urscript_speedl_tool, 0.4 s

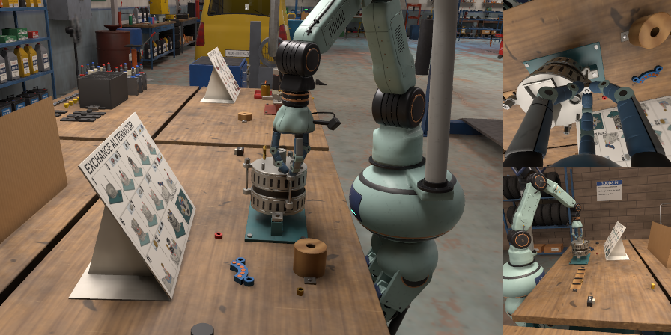R 103 364 1065, 0 100 0, -73 -1 -68, 11, tips 0 -14 147, 11 7 147, -11 7 147. Base. Camera 536, 1 32 95, 100 -3 0

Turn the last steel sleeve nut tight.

speedl(in_tool([0.000, 0.000, 0.000, -0.01, 0.02, 2.07]), a=5)
rq_move(255)
set_thumb([0.000, 0.026, -0.015])
set_index([-0.031, -0.018, -0.022])
set_middle([0.034, -0.020, -0.021])
set_base([0.000, 0.000, 0.000])
